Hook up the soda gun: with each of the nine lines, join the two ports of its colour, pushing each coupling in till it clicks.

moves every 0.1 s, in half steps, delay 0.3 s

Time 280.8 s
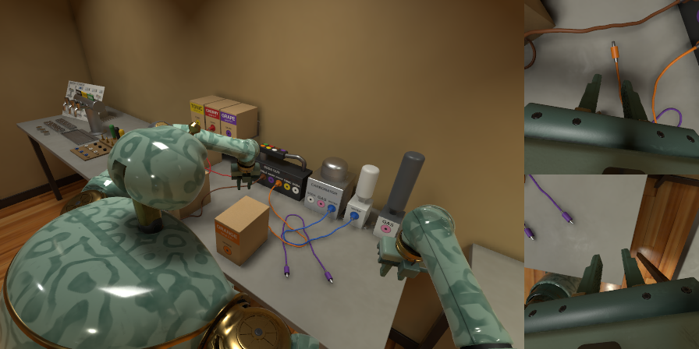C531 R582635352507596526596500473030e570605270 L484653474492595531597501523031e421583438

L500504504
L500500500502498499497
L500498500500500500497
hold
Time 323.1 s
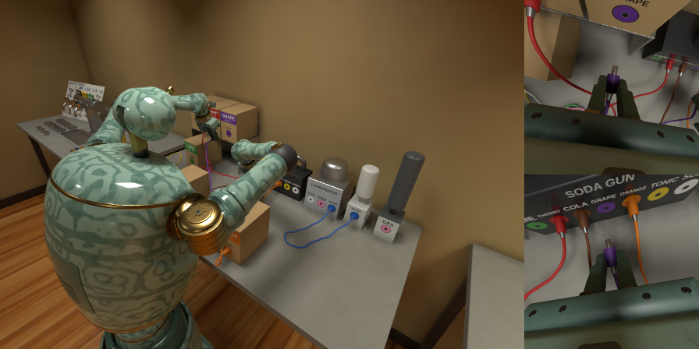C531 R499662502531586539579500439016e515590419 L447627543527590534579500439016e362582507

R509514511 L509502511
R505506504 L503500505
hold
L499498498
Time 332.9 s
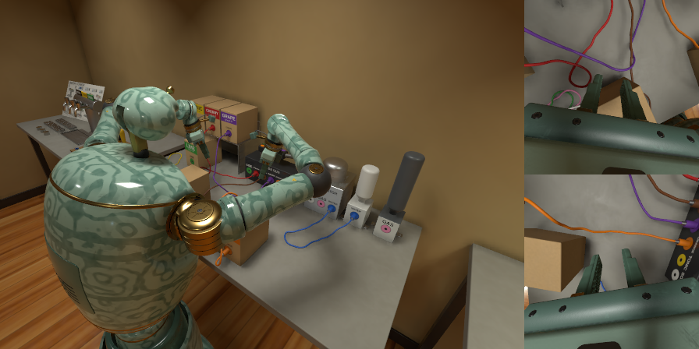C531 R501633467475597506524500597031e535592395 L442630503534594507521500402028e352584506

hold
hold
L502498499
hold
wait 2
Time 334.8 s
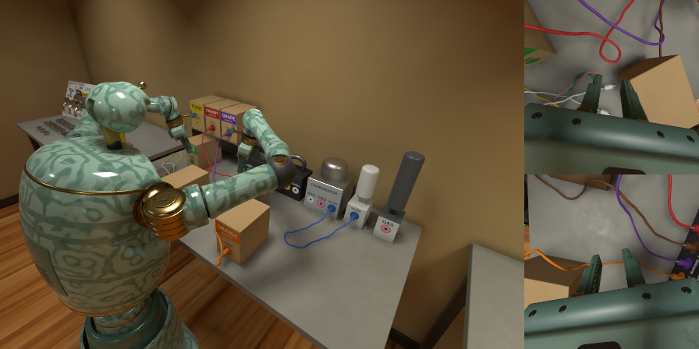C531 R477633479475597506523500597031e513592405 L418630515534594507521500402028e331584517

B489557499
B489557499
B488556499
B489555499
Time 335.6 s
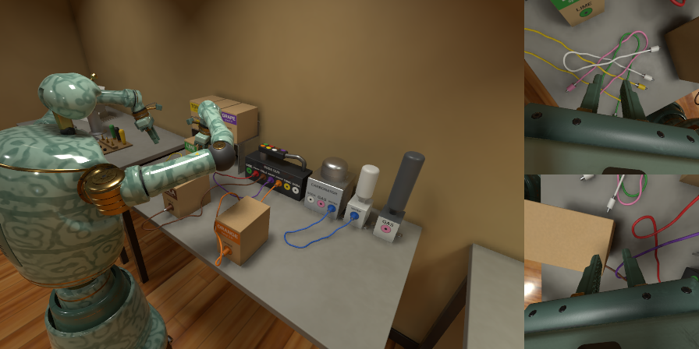C531 R432633500475597506523500597031e468592427 L374630537534594507520500402028e287584540

B493538499
B494533499
L502500499 B495528499
B495522500
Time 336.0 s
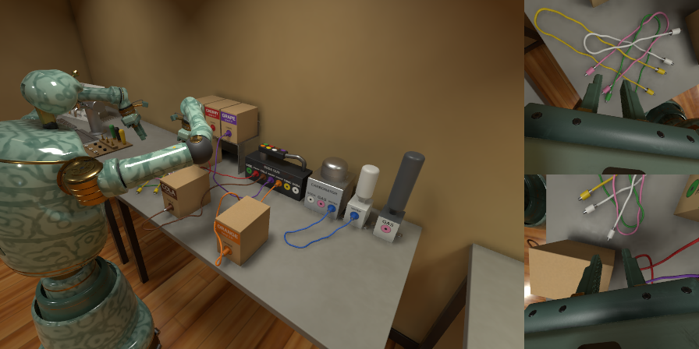C531 R414633509475597506523500597031e449592436 L356630546534594507520500402028e268584549

B497515500
B498508500
hold
hold
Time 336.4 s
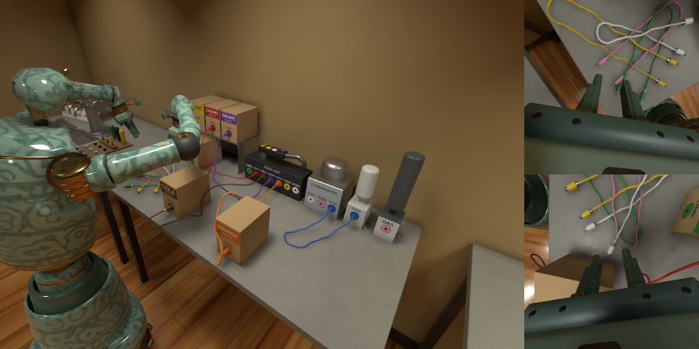C531 R404633514475597506524500597031e438592441 L346630551534594506520500402028e257584555

hold
hold
R499506510499500498500 L506508506
R501516521500500496500 L515520514501498497497
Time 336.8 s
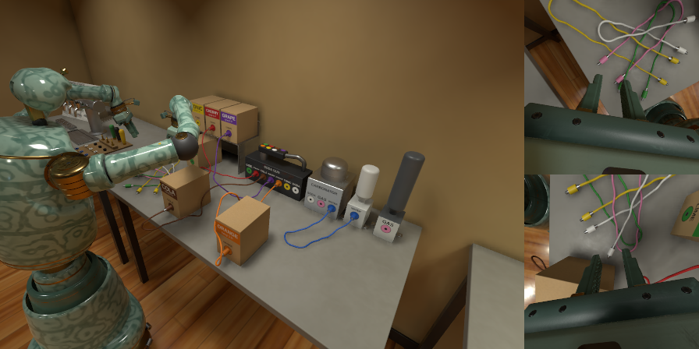C531 R403633515475597506524500597031e436592442 L345630552534594506520500402028e255584556

R502530538499498494500 L527538526501498495500
R503542552498498492500 L539550538503496494497
R504548562498498489500 L547560544503496494500
R503552563498500489500 L550564545502496492500
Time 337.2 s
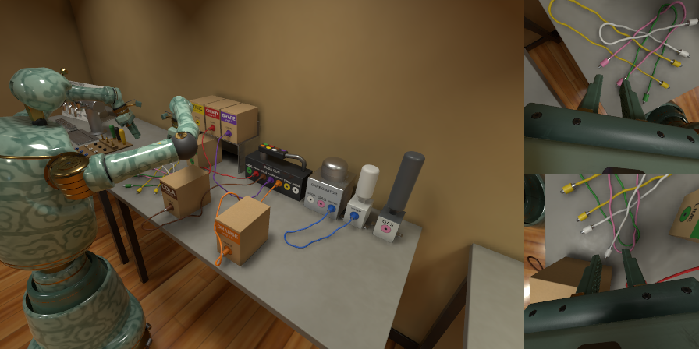C531 R403635518477597506523500597031e435593444 L347633554535594507521500402025e256585557

R500556556499500491500 L547568540502496492500
R497562541500498493500 L541568534503496494500
R494570525501500495500 L537570523
R491576512 L533572513
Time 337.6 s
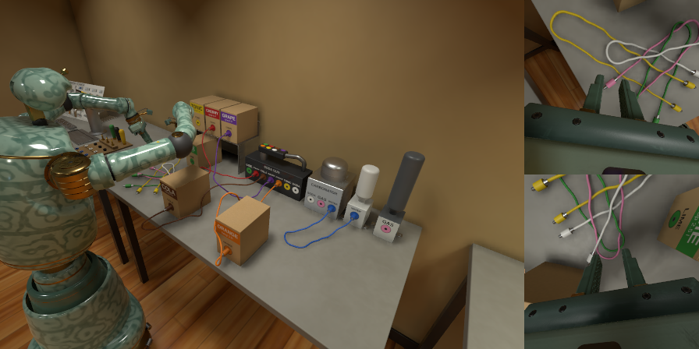C531 R404647531483599503522501597031e427598457 L358647563539592509523500403024e264593559

R491578505501500497500 L530570508
R489578502 L527566507
R489572502 L522558506e527526498
R491562501 L519548505
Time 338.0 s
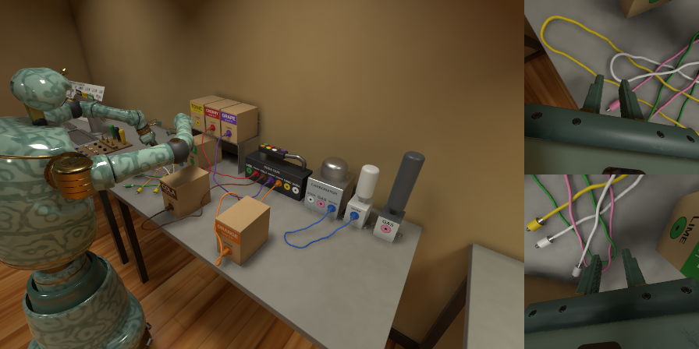C531 R402663536486599503522500598031e422607463 L366662568540591510525500403024e271602560

R493548500 L518538503
R496536500 L513530502
R496524500 L507518500
R497512499 L504510500
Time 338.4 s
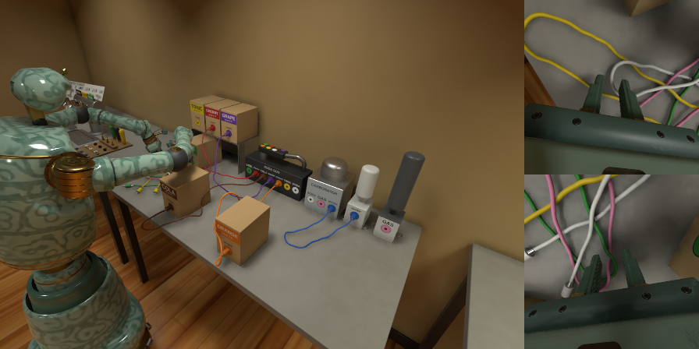C531 R400678537487599503522500598031e420616464 L371675570540591510525500403024e278608560

R499504498
hold
hold
R500498500500500500468 L499500498500500500476
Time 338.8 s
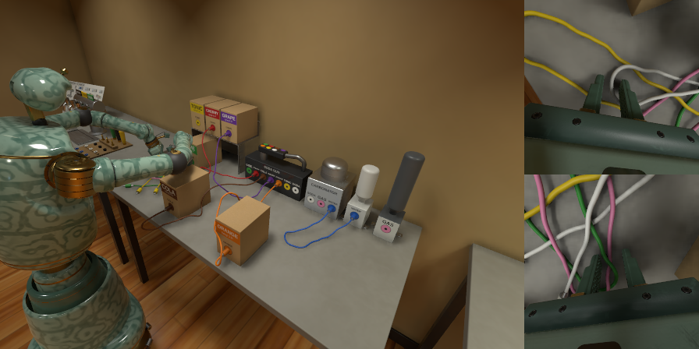C531 R400683537486599503522500598031e419620464 L373679570541591510525500403024e281611560

hold
hold
L500498500
hold
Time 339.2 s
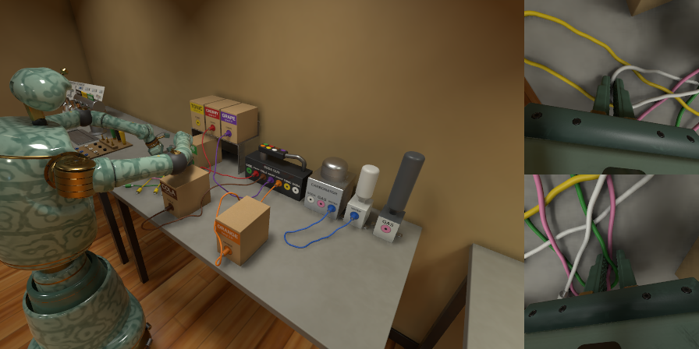C531 R400683537486599503522500598006e419620464 L373679570541591510525500403005e281612559

hold
R499500498
hold
L497498499
hold
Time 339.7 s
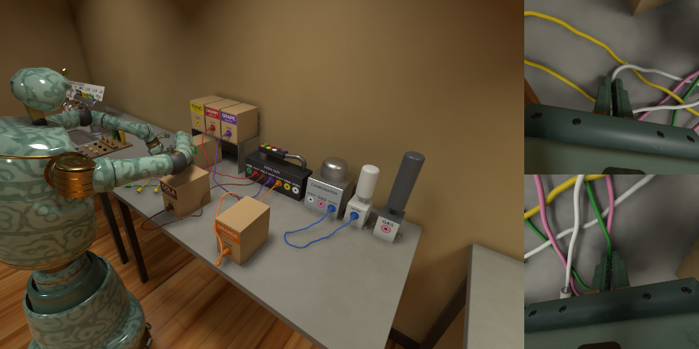C531 R400683537486599503522500598005e419620464 L373679570541591510525500403005e281612559

hold
hold
R500494500 L499496505
R500490500 L495494512501500497500
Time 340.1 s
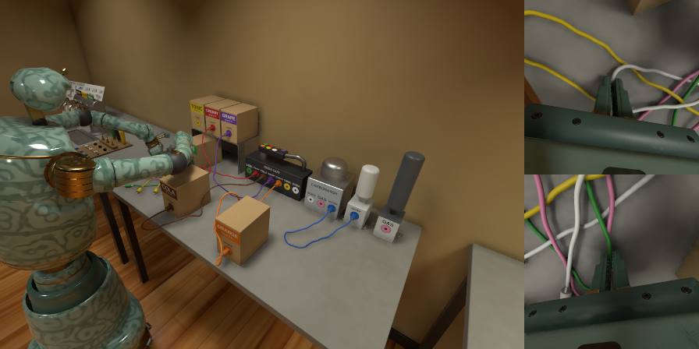C531 R400683537486599503522500598005e419620464 L373679570541591510525500403005e281612560

R499486498 L493490523502500496500
R499482498 L490488534501500495500
R499484498 L487484545501500495500
R497488499 L485486553502500492500
L483488557504500491500
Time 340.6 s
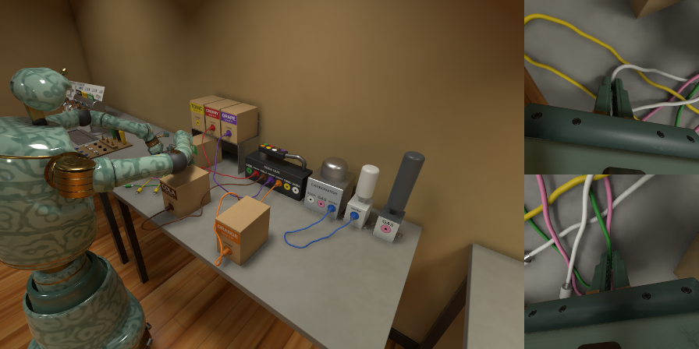C531 R400681537487599503522500598005e419619464 L372678573542590511525500403005e279612560

R500496500 L481488558504498491500
L482488560504498491500
L480488561504500491500
L479488559504500491500
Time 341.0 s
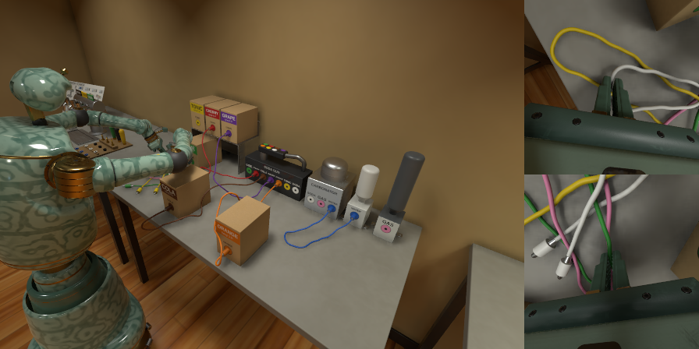C531 R400679537486599503522500598005e419618464 L369675584547587512524500403005e275613560

L477484560504498491500
L475480556502498492500
L475474552502500492500
L473468549
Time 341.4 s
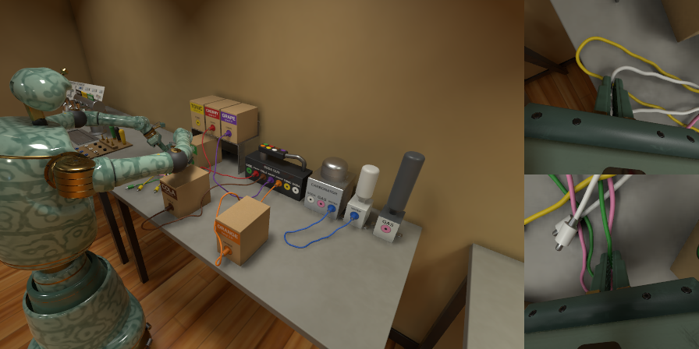C531 R400679537486599503522500598005e419618464 L365673597553584514525500403005e271614560

L471466545502498496500e495486503
L472466542502498496500
L476470538502500496500
L483480526501500497500
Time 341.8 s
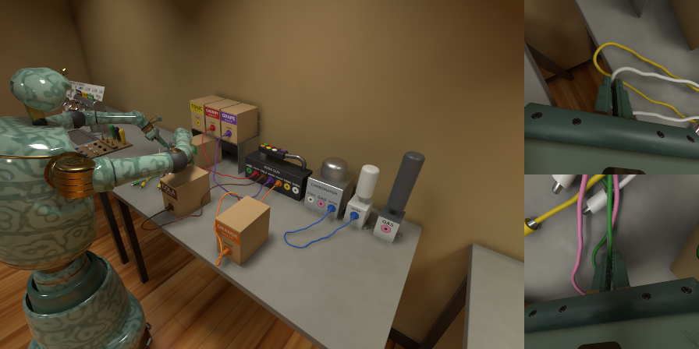C531 R400679537486599503522500598005e419618464 L360667609557581514524500403005e269615560

L489486516
hold
hold
hold
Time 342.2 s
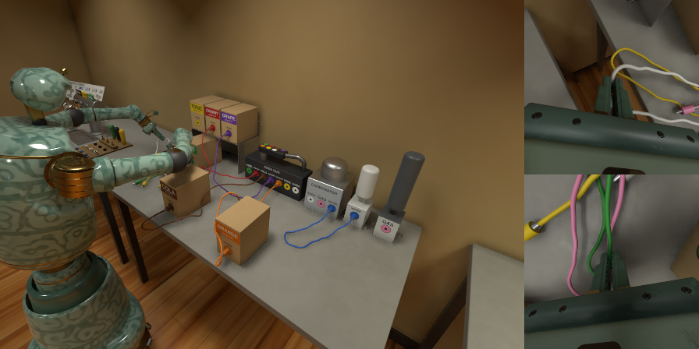C531 R400679537486599503522500598005e419618464 L354661617559579515525500403005e268613560

hold
L500486493
L501472483499502498500
L502450471501504497500
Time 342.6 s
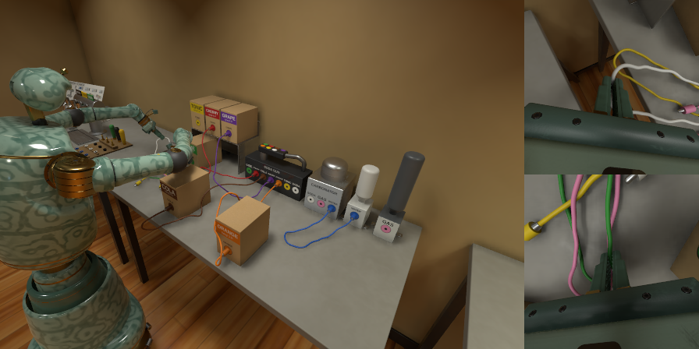C531 R400679537487599503522500598005e419618464 L354661618559579516525500403005e269613560

L503430459501504497500
L505416450499506498500
L505410446499506498500e473458497
R499502498 L506408443500506496500e472456496
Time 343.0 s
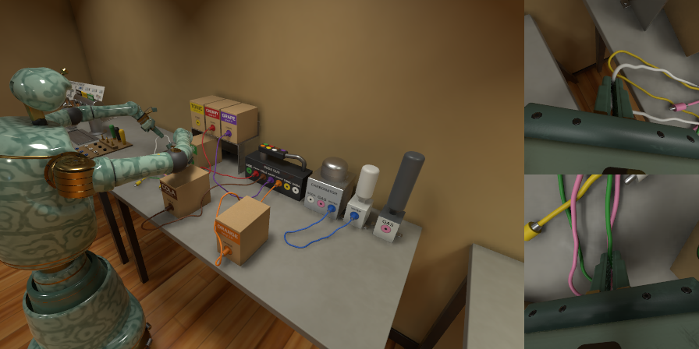C531 R400679537486599503522500598005e419618464 L354655615560578515524500403005e265610560

R499504498 L507406440500508496500
R499508498503500501500 L504408437500508496500
R500512500 L502412433499508494500
R500510500e498500501 L500412430499510494500
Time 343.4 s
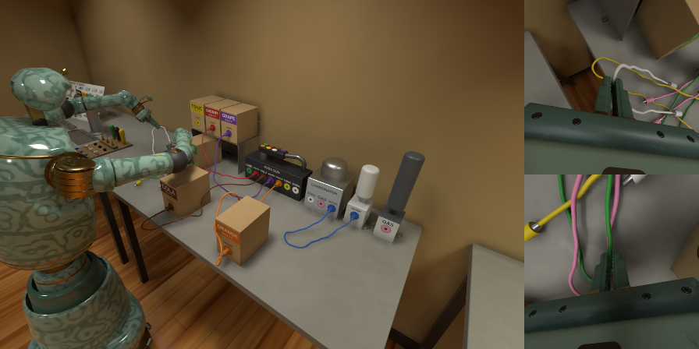C531 R400679537486599503522500598005e419618464 L355636603563577513520500402005e259602559

R499508498500500500525e499496503 L498414427500512493500
L497414425500512493500
L498414427499512491500
R500498500 L498414427499512491500
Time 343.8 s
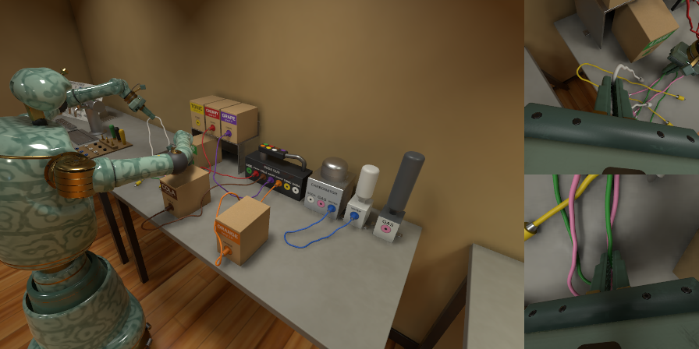C531 R400682537486599504522500598005e419619463 L356617589566574509514500401005e254595558

L500416426500512493500
R497488499 L502418425499512494500
R499476498 L505422425499514494500e504462491
R499456498 L506426424499514494500
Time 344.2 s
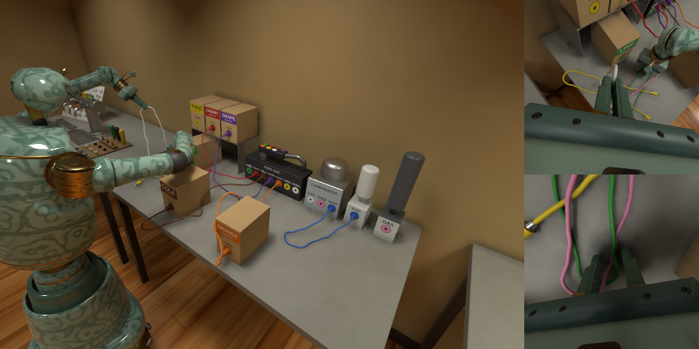C531 R400682537486599504522499598030e419619464 L355599573571570504506500400005e251589556

R498436497500502500500 L508430423499514494500
R496420493501508502500 L509438429499514494500
R493410492502514503500 L510444438500512496500
R489402490500516504500 L506458452500508496500
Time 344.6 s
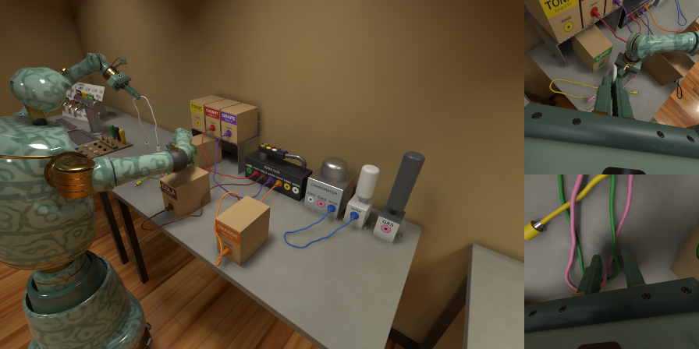C531 R399677537486599504522499598030e420616463 L355582557574567497496500400005e252581554

R488398488500518504500 L502474468501506497500
R488400488500518504500 L499486487
R491400485501520506500
R501414474503524505500
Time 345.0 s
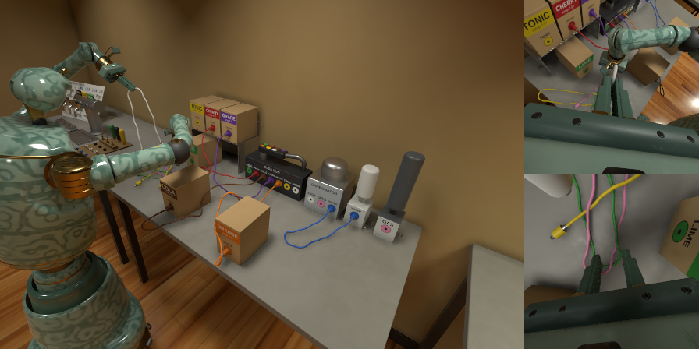C531 R398658535485599506531499595030e424605461 L357571543576565491488500401005e255575553

R513430462502528503500
R533458446500532504500
R550480428500538504500
R559492419502542503500
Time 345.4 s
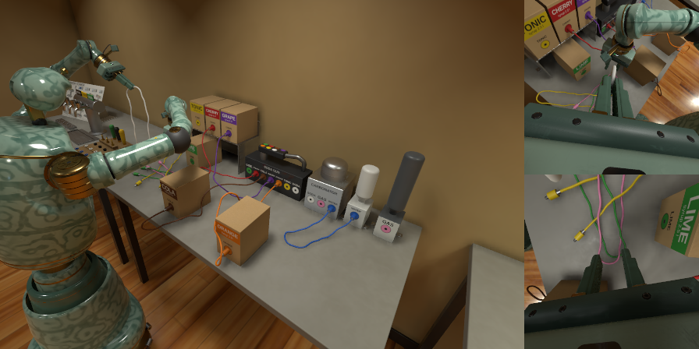C531 R397637531483598510545499589030e427593456 L357569542576564490487500401005e256574553

R563496414502546503500
R563498414501544502500
R564500416501544502500
R565500413501546502500
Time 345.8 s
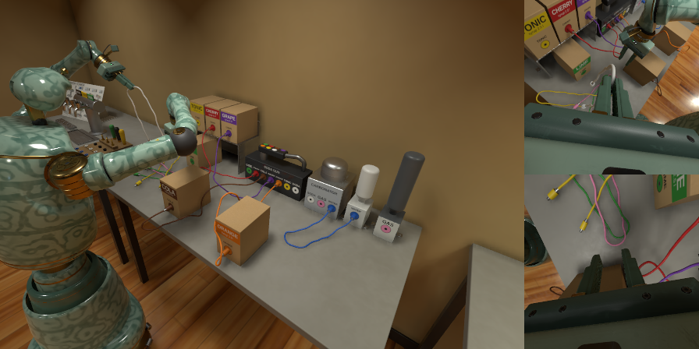C531 R407631517484597516569499573030e436588439 L357569542576564490487500401005e256574553

R566498412501546502500
R566498415501544502500
R568498415501546502500
R574500417500550500500
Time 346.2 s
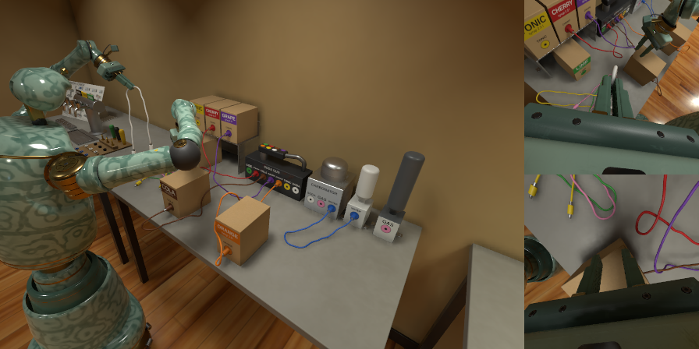C531 R421630499489597523589499545030e443589416 L357569542576564490487500401005e256574553

R576502420500552500500
R576502427498552501500
R572500437498550501500
R556500453499540498500 L500500500
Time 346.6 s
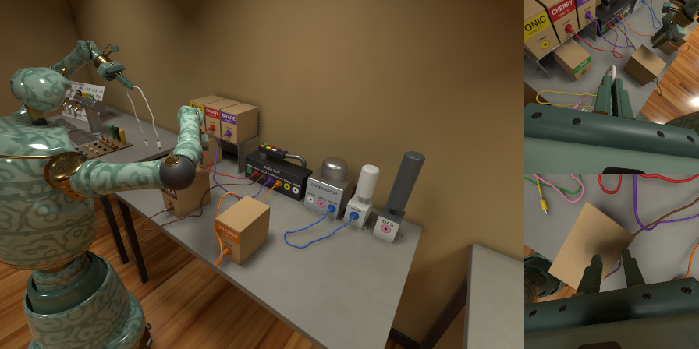C531 R436630480497596527599500511030e443591394 L357569542576564490487500401005e256574553

R536500470499526498500
R517500485499512498500
R505500497
hold
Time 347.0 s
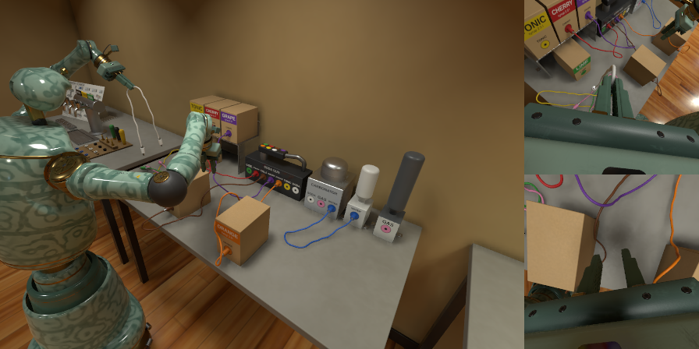C531 R451630467506596526597501475030e440594382 L357569542576564490487500401005e256574553

L499498498
hold
hold
hold
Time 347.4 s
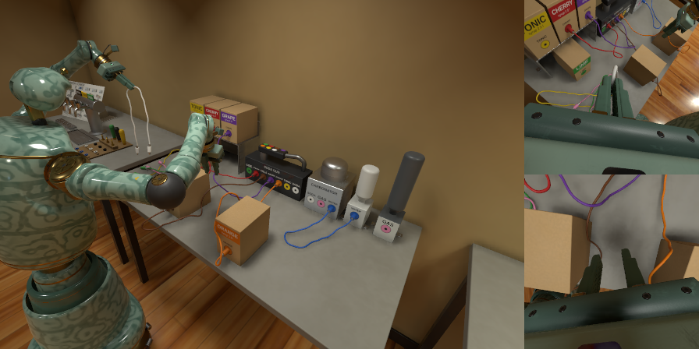C531 R453630465508596525595500470030e440595381 L357570542576564490487500401005e256574553

hold
hold
hold
hold
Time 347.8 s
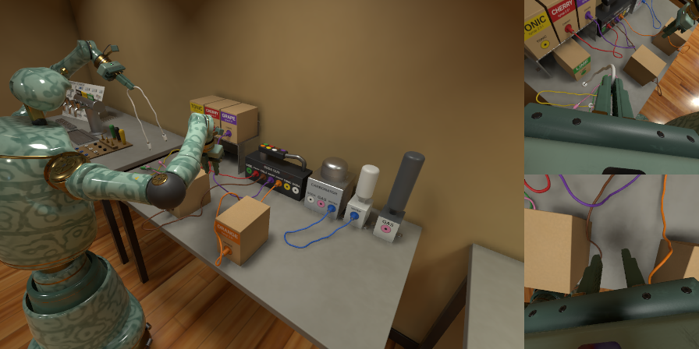C531 R453630465508596525595500470030e440595381 L357569542576564490487500401005e256574553

hold
hold
hold
hold
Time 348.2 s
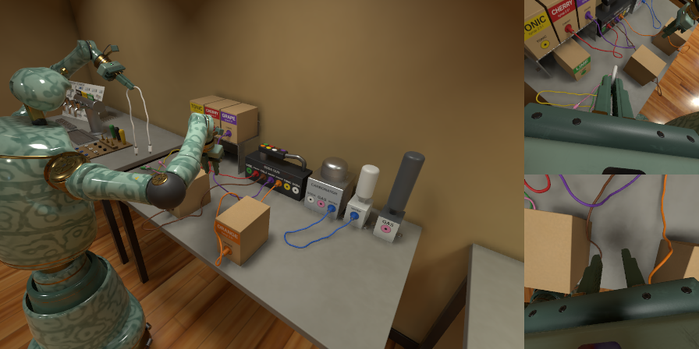C531 R453630465508596525595500470030e440595381 L357569542576564490487500401005e256574553

hold
hold
hold
hold
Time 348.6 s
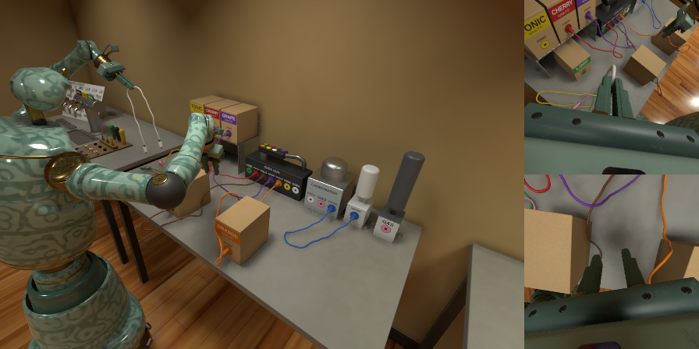C531 R453630465508596525595500470030e440595381 L357569542576564490487500401005e256574553

hold
hold
hold
hold
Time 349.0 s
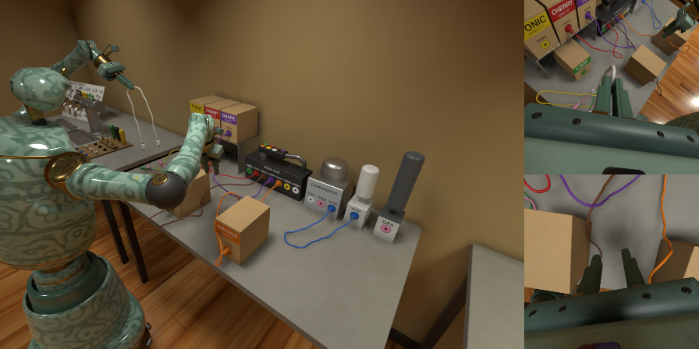C531 R453630465508596525595500470030e440595381 L357569542576564490487500401005e256574553

hold
hold
hold
hold
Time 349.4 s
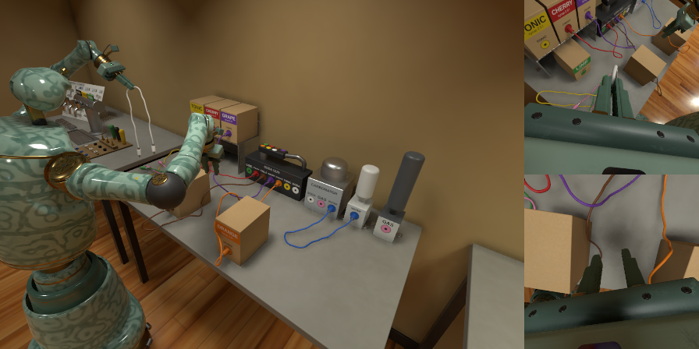C531 R453630465508596525595500470030e440595381 L357569542576564490487500401005e256574553

hold
hold
hold
hold
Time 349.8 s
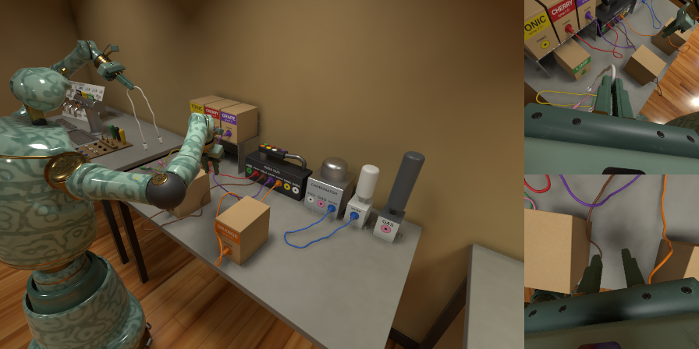C531 R453630465508596525595500470030e440595381 L357569542576564490487500401005e256574553

hold
hold
hold
hold
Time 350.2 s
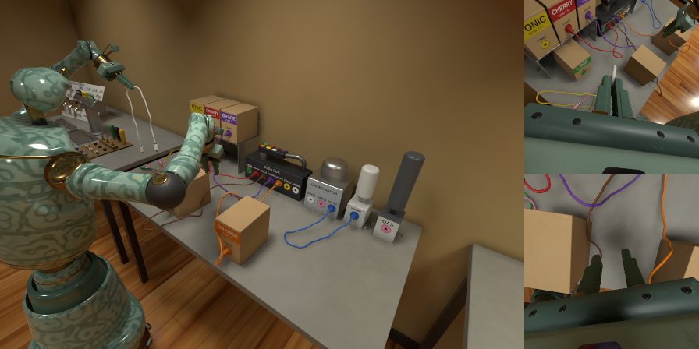C531 R453630465508596525595500470030e440595381 L357569542576564490487500401005e256574553

hold
hold
hold
hold
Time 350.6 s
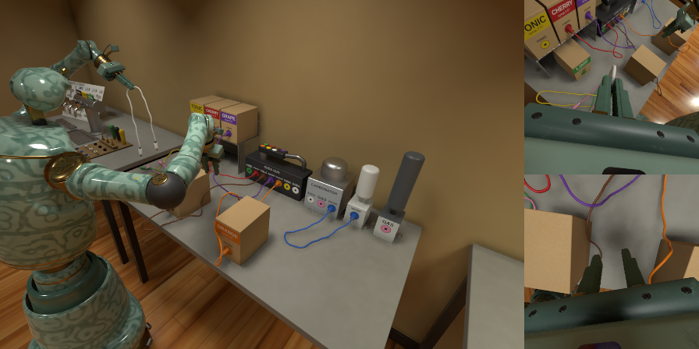C531 R453630465508596525595500470030e440595381 L357569542576564490487500401005e256574553

hold
B500497500
B500493500
B500489500
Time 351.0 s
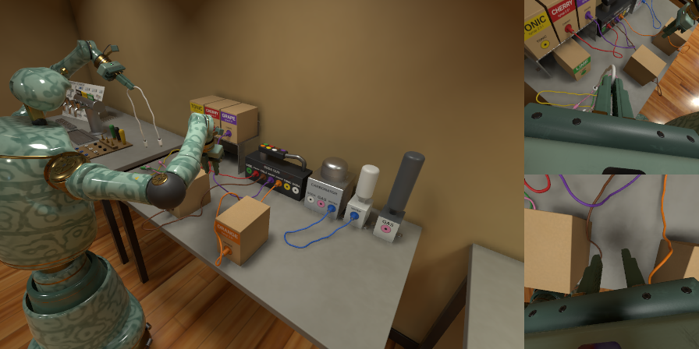C531 R453630465508596525595500470030e440595381 L357569542576564490487500401005e256574553

B500484500
B500480500
B500476500
B500472500
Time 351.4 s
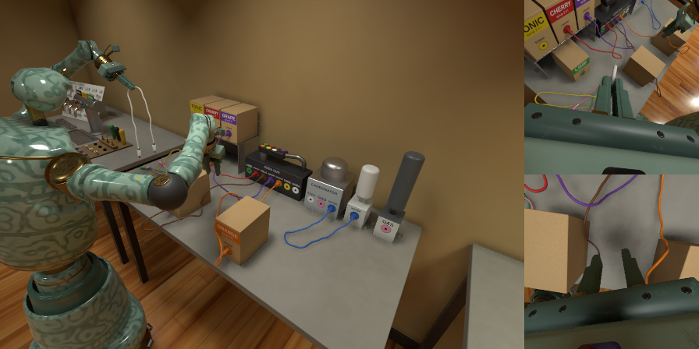C531 R455630463508596525595500470030e442595379 L359569540576564490487500401005e258574551

B500468500
B500465500
B500460500
B500458501
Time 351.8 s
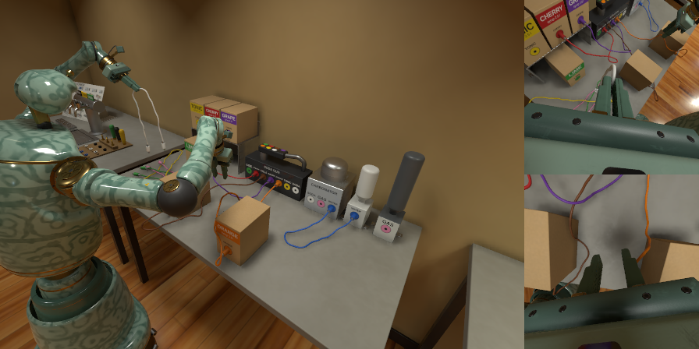C531 R463630457508596525595500470030e450595373 L367570534576564490487500401005e266574545

B501454501
B501452500
B500449500
B500445500
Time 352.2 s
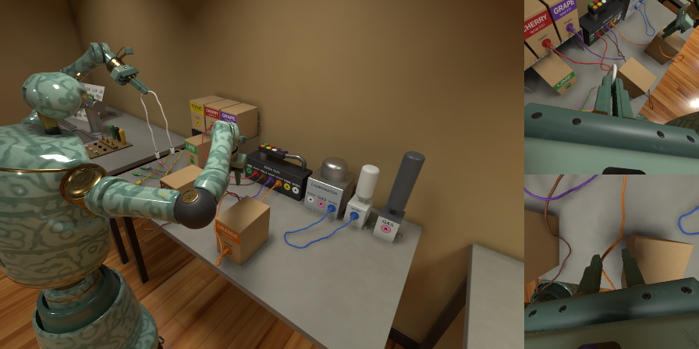C531 R477630447508596525595500470030e463595363 L381569523576564490487500401005e280574534

B500443500
B500442500
B500440500
B500439500
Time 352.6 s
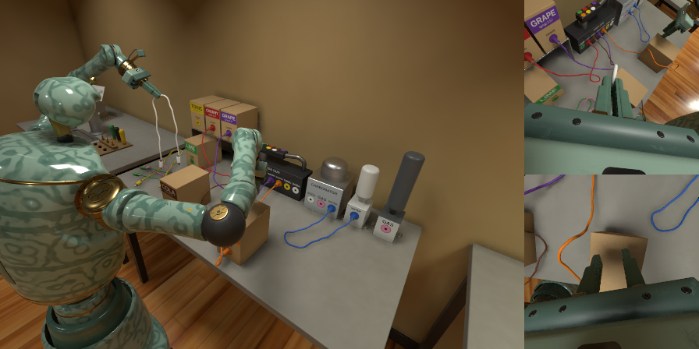C531 R494630433508596525595500470030e481595349 L399569509576564490487500401005e298574521

B500437500
B500436501
B501436501
B501436500
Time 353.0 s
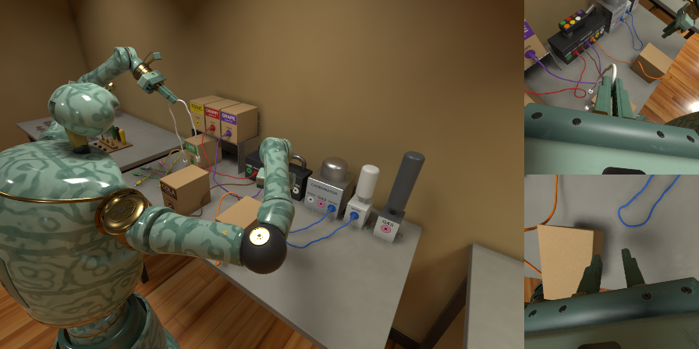C531 R515630417508596525595500470030e502595333 L419569493576564490487500401005e318574505

B500436500
B500435500
B500437500
B500438500
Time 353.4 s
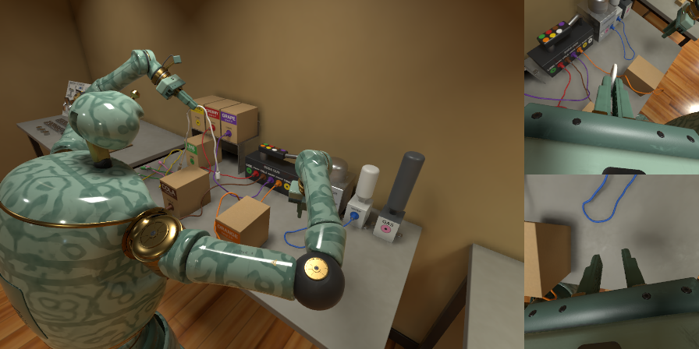C531 R538630400508596525596500470030e525595316 L442569476576564490487500401005e340574487

L497500502499500498500 B500438501
B500439501
B500442500
B500444500
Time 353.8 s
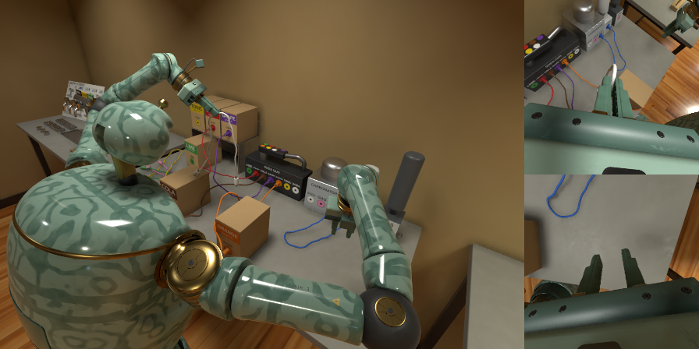C531 R560630383508596525596500470030e547595299 L464570459576564490487500401005e363574470

B501446500
B501448500
B500451500
B500455500
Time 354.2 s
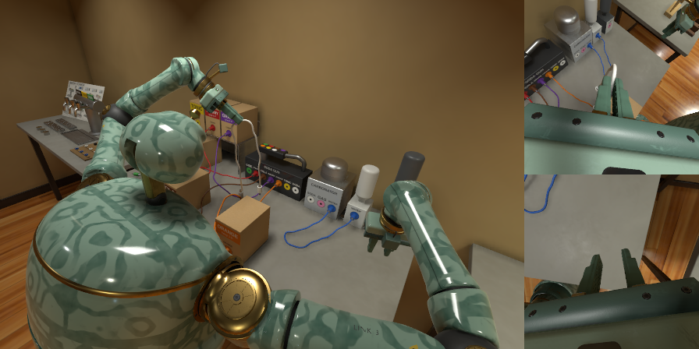C531 R580630367508596525596500471030e567595283 L484570443576564490487500401005e383575454

B500458500
B500461500
B500464500
B500468500
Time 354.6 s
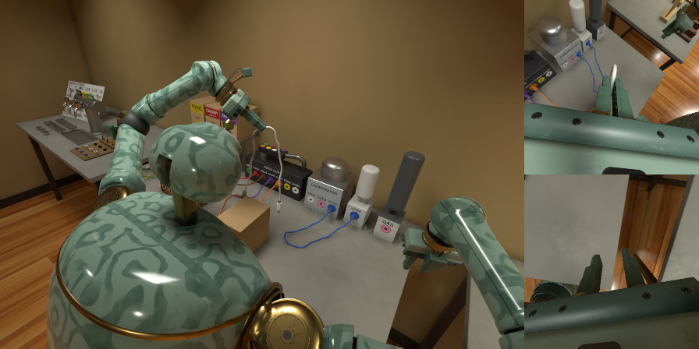C531 R598630354508596525596500471030e584595270 L502569430576564490487500401005e400575441

B500472500
B500477500
B500481501
B500485501
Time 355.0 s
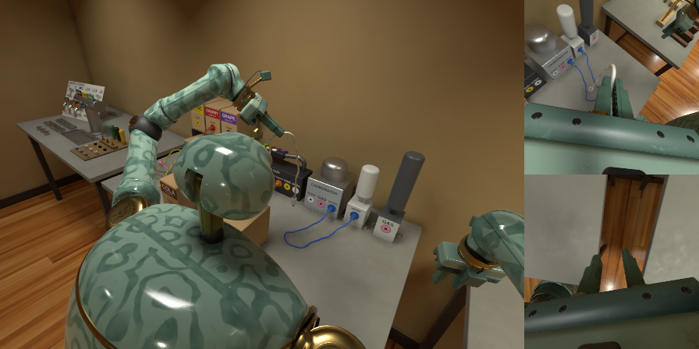C531 R610630344508596525596500471030e597595260 L514569420576564490487500401005e412575431

B500489500
B500493500
hold
hold
